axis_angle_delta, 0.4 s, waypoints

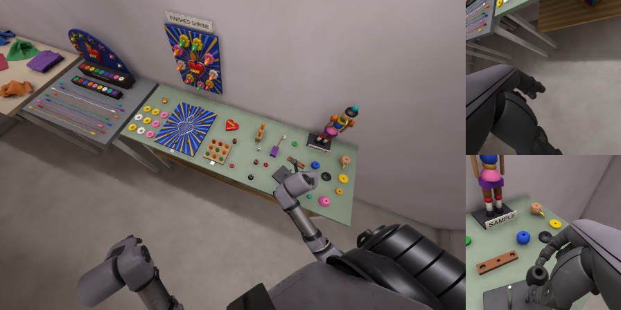R 255 -418 160, 35 -12 -93, -43 -90 -5, 16, tips 16 24 124, 22 65 125, 5 45 65, -12 42 57, -28 39 52. L 276 329 225, -34 28 -90, -93 1 36, 96, tips 15 12 123, 26 -105 124, 5 -106 125, -16 -106 122, -40 -102 103. Base. Head -28 66. Camera 213 -28 887, 36 -19 -91, -47 -88 0

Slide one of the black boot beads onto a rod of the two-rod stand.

right position: 0.1 -0.1 -0.6; gripper: 0.0; thumb: 0.1 0.5 -0.1; index: -0.1 -0.5 -0.1; middle: 0.0 0.0 0.0; ring: 0.0 0.0 0.0; little: 0.0 0.0 0.0
left thumb: 0.0 0.0 0.0
base: 0.0 0.0 0.0
